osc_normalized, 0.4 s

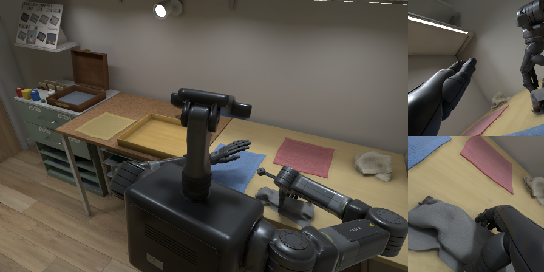R 516 -101 770, -4 0 -100, 100 -3 -4, 90, tips 15 -6 124, 21 99 126, 4 99 125, -12 100 122, -28 98 106. L 568 127 834, 44 -78 -44, -20 39 -90, 30, tips 56 -104 74, 27 -144 97, 4 -154 102, -17 -145 97, -40 -122 86. Base. Camera -337 -272 1602, 71 46 -54, 54 -84 -1

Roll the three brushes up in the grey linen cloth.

[0.000, 0.001, -0.009, 0.000, 0.000, 0.000, -0.76, 0.000, 0.028, 0.001, 0.000, -0.019, 0.002, 0.000, -0.024, 0.000, 0.000, -0.027, 0.000, 0.001, -0.029, 0.011, 0.000, 0.000, 0.000, 0.000, 0.000, 0.000, 0.37, 0.000, 0.000, 0.000, 0.000, 0.000, 0.000, 0.000, 0.000, 0.000, 0.000, 0.000, 0.000, 0.000, 0.000, 0.000, 0.000, 0.000, 0.000]
